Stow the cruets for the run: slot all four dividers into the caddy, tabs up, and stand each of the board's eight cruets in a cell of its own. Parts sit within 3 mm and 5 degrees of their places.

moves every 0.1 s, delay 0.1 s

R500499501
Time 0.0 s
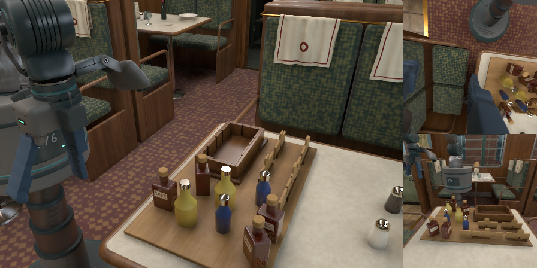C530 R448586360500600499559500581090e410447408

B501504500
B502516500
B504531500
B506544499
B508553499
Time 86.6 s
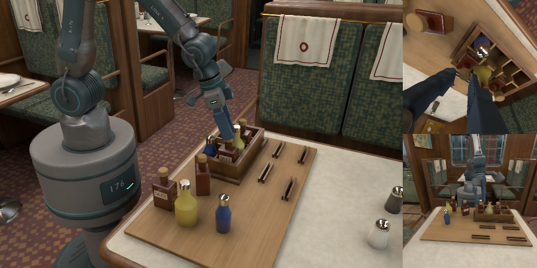C530 R523616455534594498508499600030e430497475

R497474474500508501500
R497486456500512501509
R495498443500516501500
R494506436499519500500
R493510435499520500500
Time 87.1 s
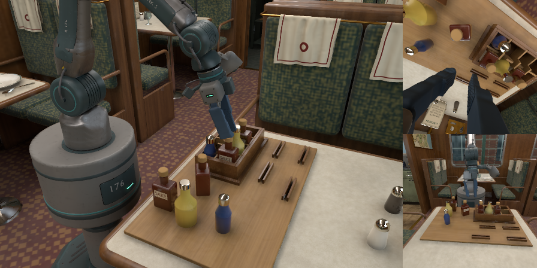C530 R521608435532595492528499596030e426496473

R493511436499519501500
R494511436499519501500
R494511442499517501500
R495511452499514501500
R496510466498510500500
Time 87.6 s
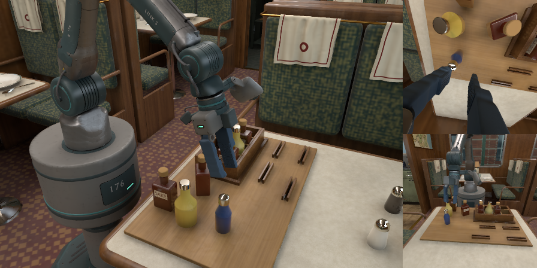C530 R519614402526595483557499582039e436500461

R498510481498506500500
R499508493499503500500
R499504498
R499500500
hold
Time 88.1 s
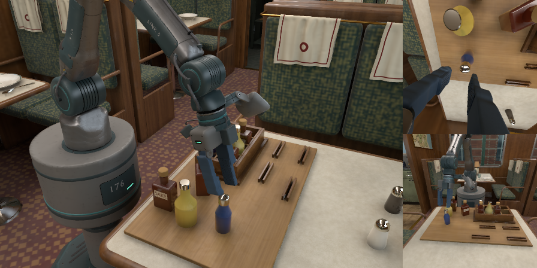C530 R518619395524595480563500577039e440503456

hold
hold
hold
R500499501
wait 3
R499503500
R498508500
R498514500
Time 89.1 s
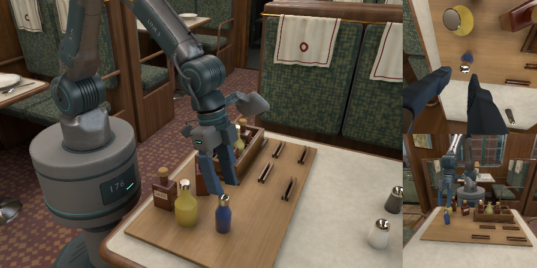C530 R518619395524595480563500577039e440503456

R499517500499500500500
R499518500
R499516500
R498511500
R499507500500500500477
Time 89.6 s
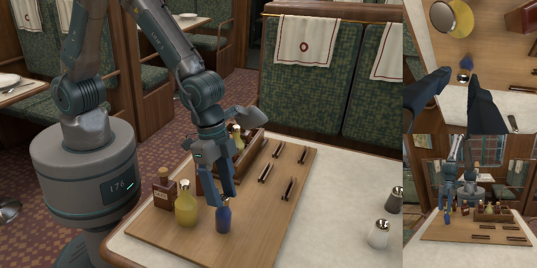C530 R518628395524595479563501577039e444506453

R499502500
R499500500
hold
hold
hold
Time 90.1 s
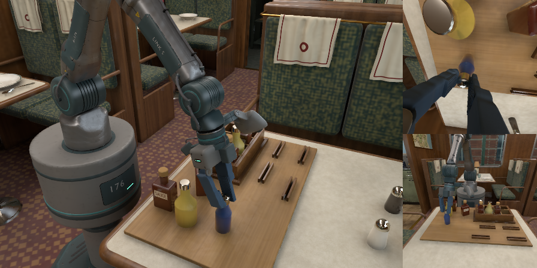C530 R518630394524595479563501577024e445506452

hold
R499490501
R499480501
R499465502
R500455506500499499500
R501451518500496499500
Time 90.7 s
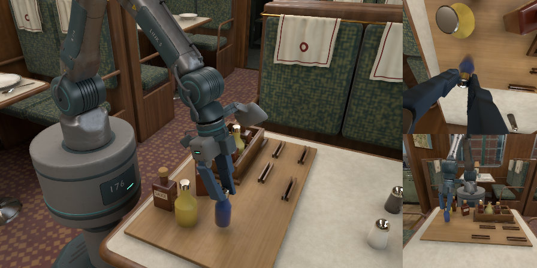C530 R518623395524595479563501577024e441504455

R501456533500493500500
R503464546500490501500
R503472554500488500500
R503479559501487500500
R503483561501486500500
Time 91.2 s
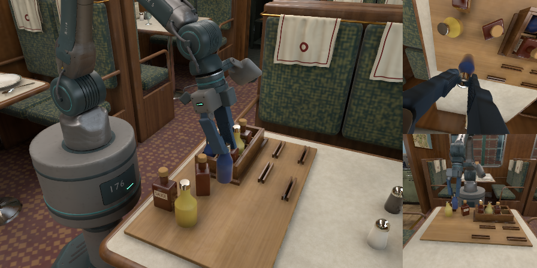C530 R519602413527595482552501585024e429497468

R504485562501486500500
R503487563501486500500
R503487563501486500500
R504488562501486500500
R504489562501486500500
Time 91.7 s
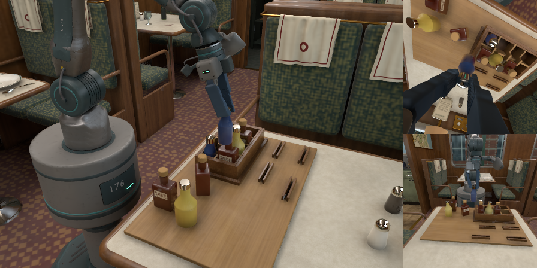C530 R520595445531595489530501595024e418494478

R503491563501486500500
R502496563501486500500
R502503560501487500500
R503514549501489500500
R502524537501492500500
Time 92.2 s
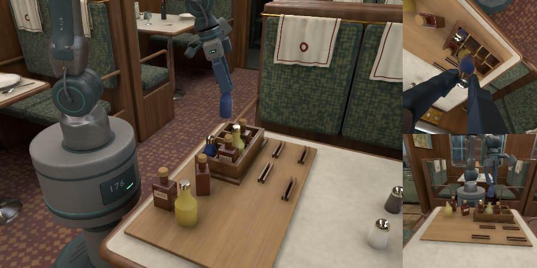C530 R522592477532595497506502600024e414494482

R501531521501495500500
R499533509
R499526502
R499516500
R498506500
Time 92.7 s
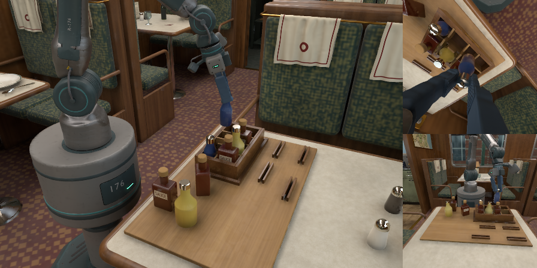C530 R523607488532595500498501600024e422495483

hold
hold
hold
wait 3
R498499499
hold
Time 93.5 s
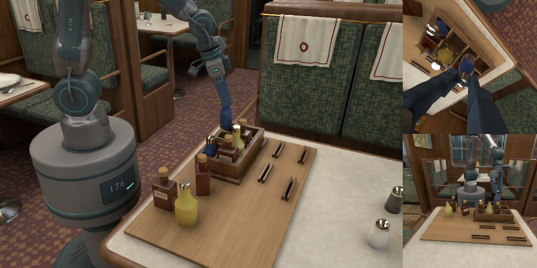C530 R523608488532595500498501600024e423495483

R499498499
hold
hold
R499502500501500500500
R500506500502500500500
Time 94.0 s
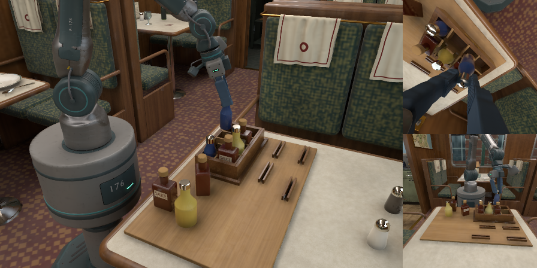C530 R523609488532595500498500600024e423495483

R500511500
R499514500
R498519500
R498523499
R499525499
